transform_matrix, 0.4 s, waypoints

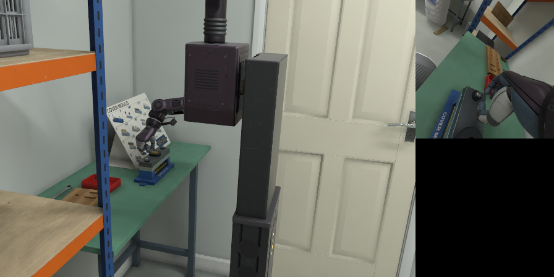R 396 -299 114, -1 0 -100, 31 95 -1, 8, tips 14 25 91, 15 54 92, 5 37 62, -8 34 55, -18 32 50. Base. Camera -247 1107 663, 25 -92 -30, -96 -28 4
matrix: -0.951 0.309 -0.005 0.396 0.309 0.951 -0.005 -0.299 0.004 -0.006 -1.000 0.114; gripper: 0.008; thumb: 0.014 0.025 0.091; index: 0.015 0.054 0.092; middle: 0.005 0.037 0.062; ring: -0.008 0.034 0.055; little: -0.018 0.032 0.050
base: 0.000 0.000 0.000

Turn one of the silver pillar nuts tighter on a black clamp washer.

matrix: -0.981 0.195 -0.004 0.397 0.195 0.981 -0.005 -0.284 0.003 -0.005 -1.000 0.106; thumb: 0.014 0.025 0.090; middle: 0.005 0.036 0.062
